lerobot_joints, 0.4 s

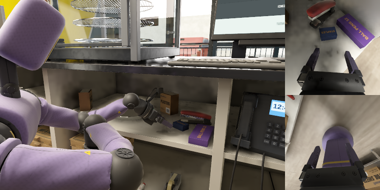R joints 101 14 -89 117 -101 94 -77, 326 27 568, 0 0 -100, 0 -100 0, 68. L joints 73 30 -32 91 -156 72 28, 622 179 659, 82 -1 -58, -1 -100 0, 68. Torso joints 11. Camera 287 -501 959, 32 92 -24, 94 -33 -1
{"right_j1.pos": 100.5, "right_j2.pos": 13.9, "right_j3.pos": -88.7, "right_j4.pos": 117.4, "right_j5.pos": -101.0, "right_j6.pos": 93.9, "right_j7.pos": -76.9, "right_grip.pos": 100, "left_j1.pos": 73.4, "left_j2.pos": 29.8, "left_j3.pos": -32.0, "left_j4.pos": 90.6, "left_j5.pos": -155.7, "left_j6.pos": 71.8, "left_j7.pos": 28.5, "left_grip.pos": 100, "t1.pos": 11.3}

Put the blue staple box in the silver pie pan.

{"right_j1.pos": 100.7, "right_j2.pos": 13.8, "right_j3.pos": -88.4, "right_j4.pos": 117.6, "right_j5.pos": -100.8, "right_j6.pos": 94.1, "right_j7.pos": -76.7, "right_grip.pos": 100, "left_j1.pos": 83.4, "left_j2.pos": 25.8, "left_j3.pos": -43.5, "left_j4.pos": 76.8, "left_j5.pos": -164.1, "left_j6.pos": 69.3, "left_j7.pos": 43.1, "left_grip.pos": 100, "t1.pos": 9.8}
